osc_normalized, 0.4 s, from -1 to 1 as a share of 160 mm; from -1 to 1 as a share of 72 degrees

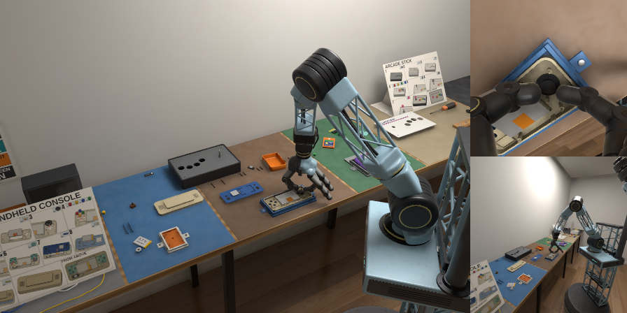R 437 -294 31, 0 -2 -100, -100 0 0, 16, tips 0 -21 158, 30 120 161, 0 19 160, -30 120 161. Base. Camera 273 1112 1115, 25 -80 -55, -96 -29 -3

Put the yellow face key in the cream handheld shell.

[0.000, -0.002, 0.200, 0.000, 0.000, 0.000, 0.78, 0.000, 0.000, 0.000, 0.000, 0.006, -0.007, 0.000, 0.000, 0.000, 0.000, 0.006, -0.007, 0.000, 0.000, 0.000]
